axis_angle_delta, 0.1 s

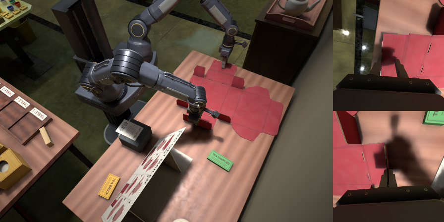R 527 -100 55, 0 10 -99, 1 -99 -10, 2. L 522 361 26, 4 -16 -99, 1 -99 16, 39. Base. Camera 688 -623 955, -30 47 -83, 89 45 -7

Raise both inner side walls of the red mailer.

right position: 0.0 0.1 0.0; rotation: 0.79 0.60 0.15 0.1; gripper: 0.0
left position: 0.0 -2.1 2.5; rotation: -0.83 0.35 -0.44 0.1; gripper: 3.8
base: 0.0 0.0 0.0
